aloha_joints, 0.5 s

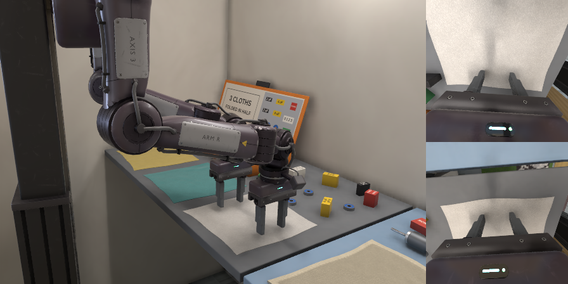R joints -6 6 -11 86 -21 -78 -71, 393 -166 822, 0 0 -100, -98 -21 0, 55. L joints -4 -6 -37 78 32 -77 108, 355 0 822, -1 0 -100, -98 -21 1, 55. Torso joints 912. Base. Camera -25 -894 1278, 33 90 -29, 94 -34 1
[-0.064, -0.108, -0.647, 1.359, 0.561, -1.341, 1.882, 0.50, -0.113, 0.103, -0.187, 1.507, -0.363, -1.356, -1.232, 0.50, 0.912, 0.000, 0.000, 0.000]

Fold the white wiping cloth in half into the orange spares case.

[-0.065, -0.107, -0.643, 1.361, 0.560, -1.341, 1.880, 0.50, -0.110, 0.103, -0.193, 1.503, -0.360, -1.355, -1.229, 0.50, 0.912, 0.000, 0.000, 0.000]
